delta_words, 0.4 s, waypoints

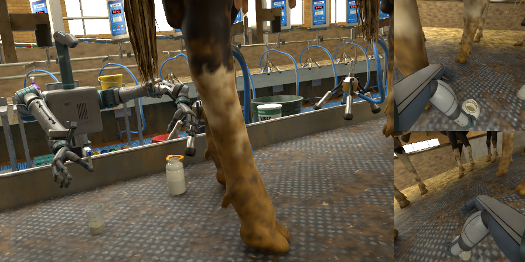R -412 333 1055, 76 54 -34, -40 -1 -91, 81, tips 15 -1 122, 21 96 121, 4 96 123, -12 96 120, -28 95 102. L -98 284 1360, -42 77 -47, -74 1 67, 93, tips 15 9 122, 21 -102 119, 4 -104 123, -13 -105 119, -28 -101 98. Camera 664, -2 21 98, 100 9 0

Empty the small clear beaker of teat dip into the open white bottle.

R down 99 close 1t500500500i500500500m500501500l500500500 L down 99t500500500m500500500l500500500
